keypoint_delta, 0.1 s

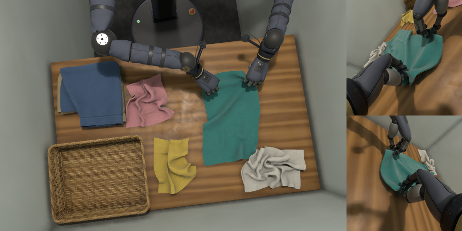R 164 1117 249, 7 100 -5, 87 -9 -48, 1, tips 15 43 122, 21 60 125, 4 59 124, -13 55 121, -28 56 109. L 334 1116 276, -2 100 -8, 33 8 94, 0, tips 13 -48 120, 22 -59 126, 4 -59 126, -13 -52 121, -28 -54 110. Base. Camera 1169, 0 100 10, 100 0 0

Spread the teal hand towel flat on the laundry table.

R493501521502500501493501503t506534479i499475489m501489495r500500500l500501500 L496502513499500502497501503t508468479i498525489m501514493r500500501l500500500 B500500500
